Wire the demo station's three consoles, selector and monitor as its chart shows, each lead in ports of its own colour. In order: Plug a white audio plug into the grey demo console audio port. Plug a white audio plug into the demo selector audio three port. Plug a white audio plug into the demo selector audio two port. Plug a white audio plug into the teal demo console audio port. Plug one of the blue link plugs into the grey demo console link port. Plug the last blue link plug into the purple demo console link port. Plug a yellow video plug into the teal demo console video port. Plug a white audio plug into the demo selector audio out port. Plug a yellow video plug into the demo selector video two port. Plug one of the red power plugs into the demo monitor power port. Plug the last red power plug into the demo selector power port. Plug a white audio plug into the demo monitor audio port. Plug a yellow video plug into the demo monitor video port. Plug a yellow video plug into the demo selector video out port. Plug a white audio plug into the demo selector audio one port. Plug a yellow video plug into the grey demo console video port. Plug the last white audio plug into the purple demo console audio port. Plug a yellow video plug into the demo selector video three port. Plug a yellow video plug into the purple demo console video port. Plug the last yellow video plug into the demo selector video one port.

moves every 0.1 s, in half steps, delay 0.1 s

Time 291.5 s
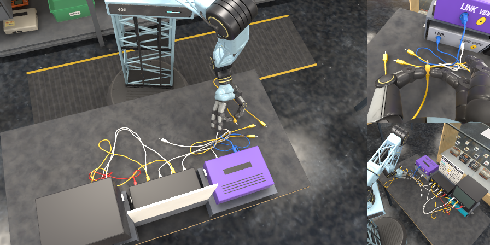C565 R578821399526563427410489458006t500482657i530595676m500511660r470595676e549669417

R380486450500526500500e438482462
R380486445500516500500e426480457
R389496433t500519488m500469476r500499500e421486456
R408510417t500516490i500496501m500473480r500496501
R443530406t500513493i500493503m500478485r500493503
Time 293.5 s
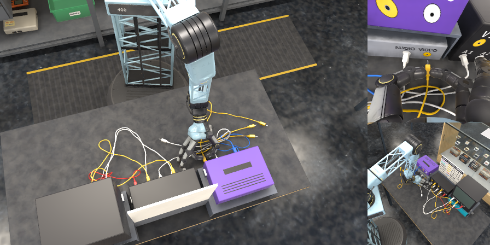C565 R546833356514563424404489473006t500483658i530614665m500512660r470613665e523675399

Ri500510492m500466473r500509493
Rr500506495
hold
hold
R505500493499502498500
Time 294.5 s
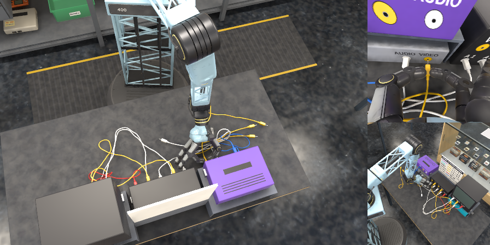C565 R548833353514562423404490475006t500483658i530626655m500512660r470625656e523675399

R502502492
R502500492
R503500489
R505502488
hold
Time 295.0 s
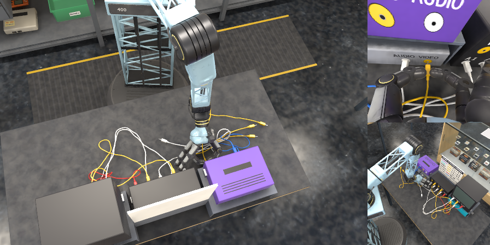C565 R548833351514562423404490474006t500483658i530626655m500512660r470626656e523676399

hold
hold
hold
R506502490
R506504487
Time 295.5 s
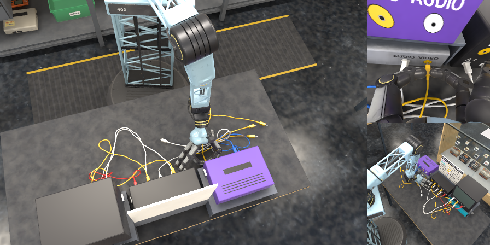C565 R548833351515562423404490473006t500483658i530626655m500512660r470626656e522676398

R508504482
R508504479
R510504478
R509504476
hold
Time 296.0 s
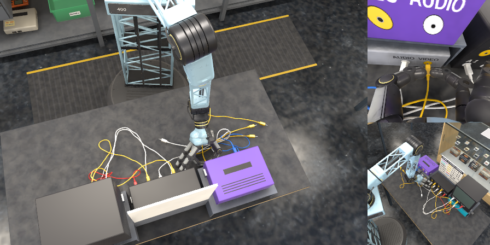C565 R549833350516562424404491472006t500483657i530626655m500512660r470626656e521676398

hold
R507502484
R506502490
R505502493
R504500495
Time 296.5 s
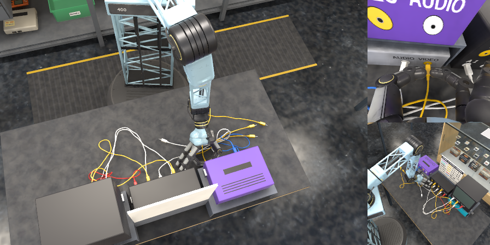C565 R549833350516562423404490473006t500483658i530626655m500512660r470626656e521676398

hold
hold
hold
hold
R504500495500506500500t500513493m500479487
Rt500501499m500497499
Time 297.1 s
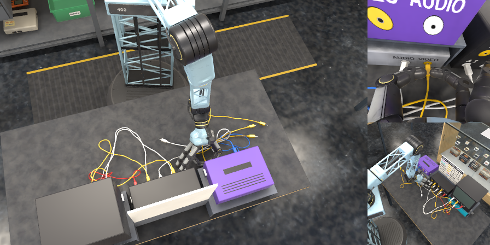C565 R549833350515562423404490473005t500483658i530626655m500512661r470626656e522675398

Rt500499500m500499500
R503502498498502501500m500501500
R501506509497502502500t500498500
R496508521494502501500m500500499
R492510530493502500500t500495500m500502499
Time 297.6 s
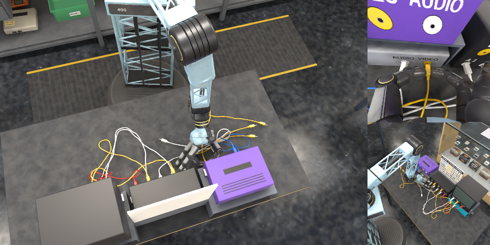C565 R548833351514561422404490474009t500482657i530626655m500514662r470626656e522676398

R490510531493502500500t500495500m500503499e512526500
R493506520t500495500e510518501
Rt500498501i500499501r500500501e502510499
Rt500500501
Rt500502501r500499501
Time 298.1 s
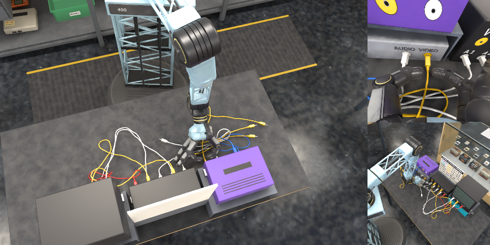C565 R547835355514559420404489475017t500477658i530626656m500517661r470626655e524680399

Ri500499501
Rt500503500m500497499
R499502503499500498500t500505500m500494500r500501499
Rt500505500
Rt500505500m500495500
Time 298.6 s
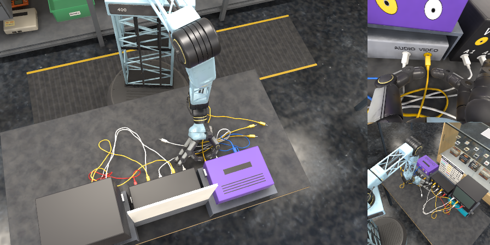C565 R547835355514558420404490475009t500481658i530625657m500514660r470623659e524680398

R502500499501500502500t500504500m500494500
R503498494504498502500t500504500m500494500
R505496488505498501500t500504500m500494500
R505498481504500500500t500500499m500498499
R507502477t500503498i500498502m500494497r500500499
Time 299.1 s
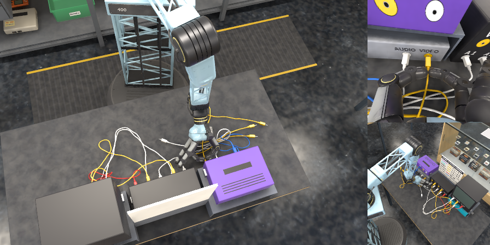C565 R547834354514561422404490474000t500486658i530625657m500509661r470623659e524678399

R506500475t500504498i500496504m500492496r500498502
R505500481i500494505m500492496r500497503
Rt500505499i500494505m500490496r500497502
R503500485t500505498i500494504m500490495r500497502
R500500493i500493505m500489495r500496503
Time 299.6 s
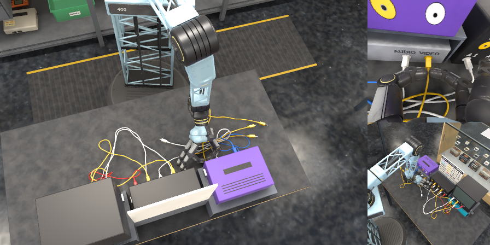C565 R548835353514562423404490474001t500486657i530619662m500510660r470617663e523678398

R498498501t500506498i500493505m500488494r500493505
R498498504i500492505r500492505
R497498506t500507497i500492505m500487493r500493504
Rt500508496i500492505r500493504
Ri500492504m500486492r500492505
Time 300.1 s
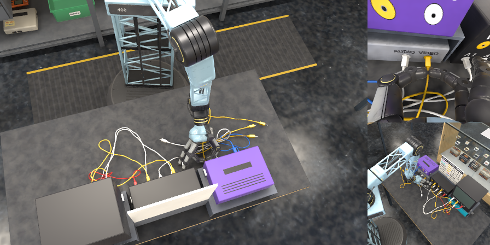C565 R547834353514561422404490474000t500485658i530607670m500509661r470609669e523677398

Ri500493504r500492505
Rt500506497i500493504m500491495r500492505
Rt500505497i500494503m500492495r500493503
hold
Ri500497501r500496502
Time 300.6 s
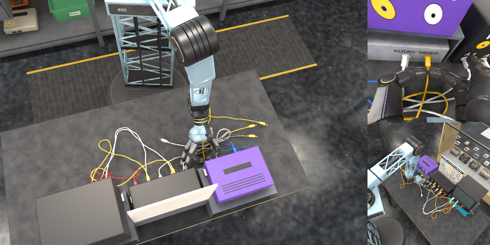C565 R547834354514561422404490474000t500485658i530597675m500508661r470599674e523677398

Rt500506497m500490494r500496502
Rt500504497i500503498m500493495r500501500
R499500503500502500500t500497499i500515492m500503498r500512493
Rt500490500i500523486m500513499r500520488
R500500504500500500500t500488501i500520487m500516499r500520487
R497492511t500490500i500515489m500514500r500517487
R496482521501502502500t500493500i500509493e503482505
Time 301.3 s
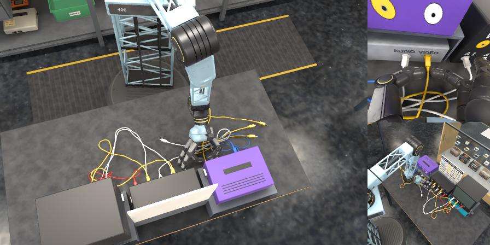C565 R547834354514561422404490475016t500479658i530614665m500518660r470616665e523677398

R490472531508514502500m500502500e511462515
R484468537518532503500t500498500i500504497r500502498e513444522
R478472538524544505500t500500501e511440523
R471482533528552504500t500501500i500501499e504450519
R467492526527554503500t500501500e494462510
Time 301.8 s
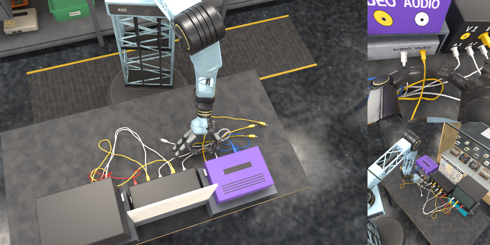C565 R544828361498569428401490493029t500472658i530625657m500524660r470625657e525666403

R465496520525556499500e471478494
R463496519524558498500e459488485
R461498520520562495500
R462500522514564496500
R461502520509564499500
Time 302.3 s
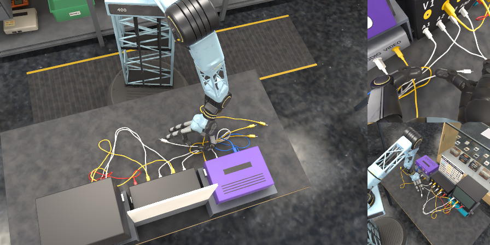C565 R533826368468583454410489542028t500473658i530625657m500524660r470625657e519659402

R458502520504564502500
R455504522498564508500
R456502523493564516500
R457504525493562523500
R454506524493560527500
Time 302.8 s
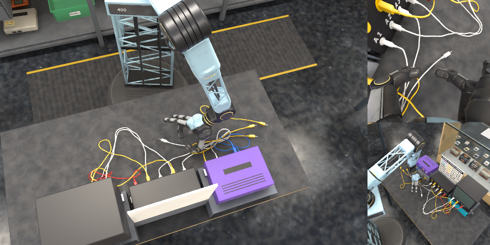C565 R522826374445581479449487585028t500473658i530625657m500524660r470625657e515663399

R447510524495558531500
R446516522497552530500
R454528516498536524500
R466534509500522516500
R481524507
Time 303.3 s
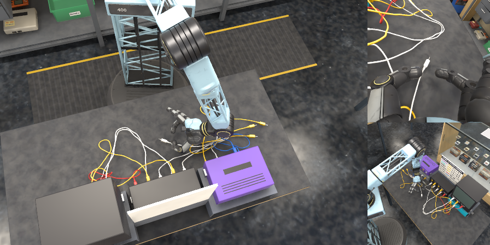C565 R508829380424565507497485599028t500473658i530625657m500524660r470625657e516679395

hold
hold
hold
R477518497500506500500t500502500m500499501
R456534496500510500500t500505500m500496501
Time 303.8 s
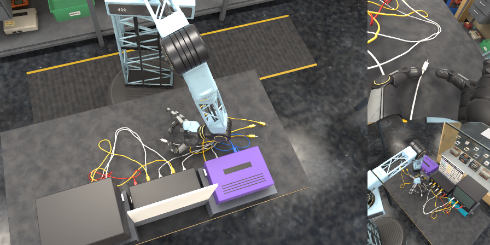C565 R506832380422562510501485599028t500473658i530625657m500524660r470625657e516683395

R464534498500508500500m500495500
R488524503t500504500m500495500
R502516503t500503500m500495500
R501514502t500503500m500495500
Rt500503500m500495500
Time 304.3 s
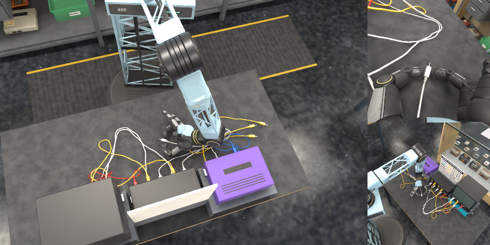C565 R500839380423562514506485599017t500478658i530625657m500519660r470625657e513689392

Rt500503500m500495500
Rt500504500m500498500
Rt500503498i500499501m500494496r500499501
Rt500510494i500495504m500481488r500494505
Rt500517489i500493506m500470478r500493506
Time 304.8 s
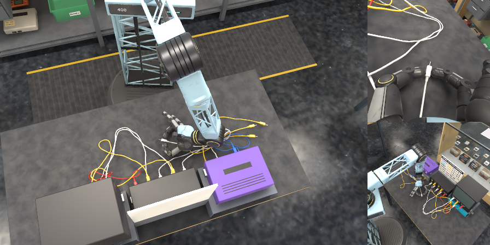C565 R500839379423562514506486599010t500481658i530624657m500515661r470625657e513689392

Rt500519488i500492506m500469476r500492506
Rt500520488i500492506m500468477r500492506
R499498503t500520488i500492506r500492506
R499488503i500492505r500492506
R499476503i500492505r500492506
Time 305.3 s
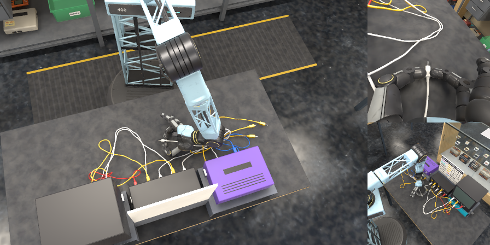C565 R500839380423562515506485599006t500483657i530614665m500512659r470618662e512689392

R499466503t500519488i500492505m500470477r500492505
R499462503t500516491i500492505m500474482r500492505
R499464503t500513493i500492505m500479486r500492505
R500478500t500509495i500491504m500484490r500492505
R499494503i500491504m500484491r500492504
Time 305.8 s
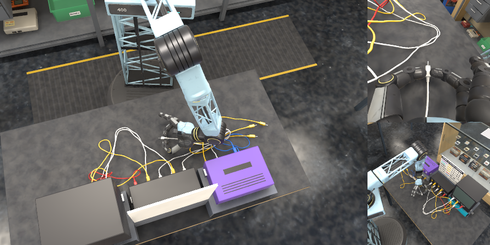C565 R500830380423563514506485599006t500483657i530602673m500512660r470606671e511681393

Ri500493503r500491504
hold
R501498502
R510484501500498500500i500501500r500498501
R523472500500492500500
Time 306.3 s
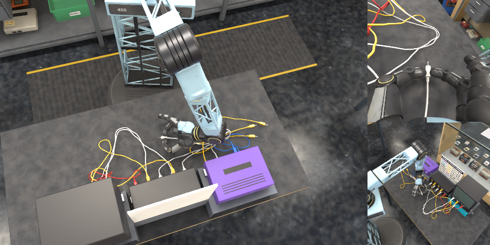C565 R500829380423562514506485599006t500483657i530593677m500512660r470595676e511680393

R545462502500476500500
R562460503500458500500
R570458505500442500500t500510495m500482489
R569462506500434500500
R563464505498432501500t500512493m500479486r500501500
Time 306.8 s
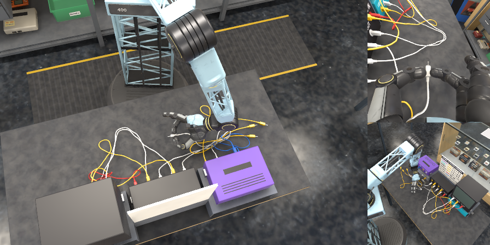C565 R513820379422563492478484596006t500483657i530594677m500512660r470594676e522670400

R558466503498432501500t500514492m500476484
R556466504500432500500t500516490m500473481
R552468506500432500500t500518489m500471478
R551468505499432498500t500520487m500468475
R550468499499432498500
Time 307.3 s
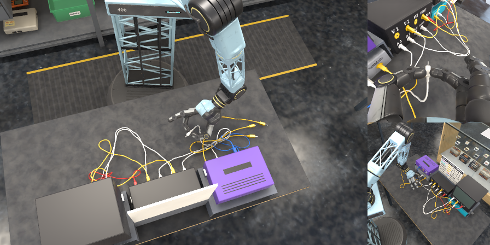C565 R529810378442562448425484564006t500483657i530594677m500512660r470595676e536656413

R547474489500432500500
R545482478498432501500
R534492459497436499500e492486502
R525504448499442498500e479496487
R517512442499448498500e463510468
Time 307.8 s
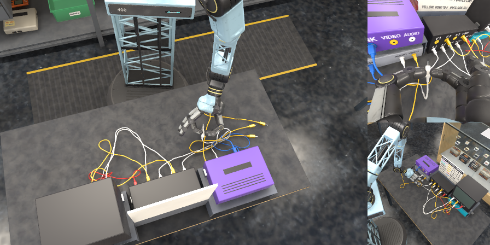C565 R543804372482562424402483509006t500483657i530594677m500512660r470595676e539647419

R511514440499456498500
R510514446499466498500
R509512456502480499500
R506508471
R501504486499498498500
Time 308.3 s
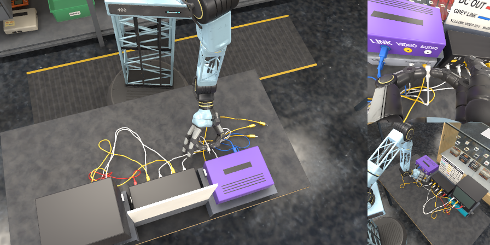C565 R548807358510563423405483474006t500483657i530594677m500512660r470595676e531649413

Rt500519488m500470477r500499500
Rt500516491i500496501m500474482r500496502
Rt500513493i500493503m500478486r500493503
Ri500516492r500517491
Ri500521489r500521489
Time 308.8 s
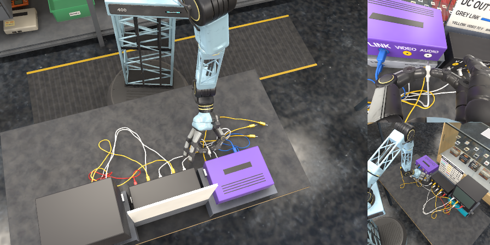C565 R548808356511562422405484473006t500483657i530591678m500512660r470592678e530649412

Ri500521488r500521488
Ri500519486r500519486
Ri500517487r500516487
hold
hold
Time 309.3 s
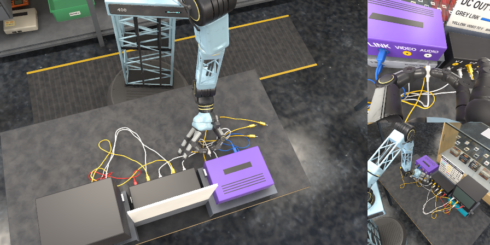C565 R548808356511562422405484473006t500483657i530620661m500512660r470621660e530649412

hold
hold
hold
R502500496503500501500
R504500491
R505500488
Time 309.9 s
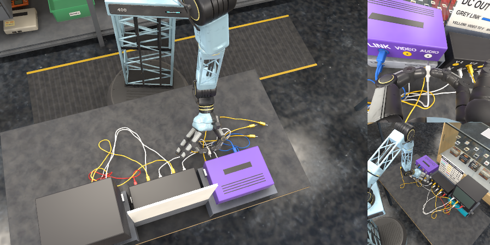C565 R549808355511563423405484473006t500483657i530626655m500512660r470626655e529649412

R504502491
R502502492
R500502493
R501504495
R503504494
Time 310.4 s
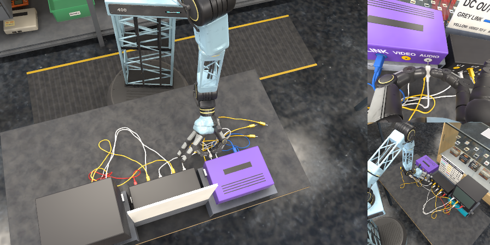C565 R549808352511563423405484473006t500483657i530626655m500512660r470626655e529649412

R503502494
R502500492
R503500489
R503502489
hold
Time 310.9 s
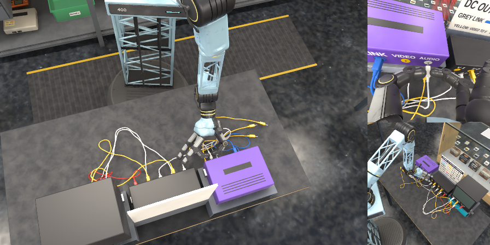C565 R550808350511563423405484473006t500483657i530626655m500512660r470626655e529650411

R501500495
hold
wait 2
Rt500507497m500488494
R501502497t500501500m500499500
Rt500499500m500500501
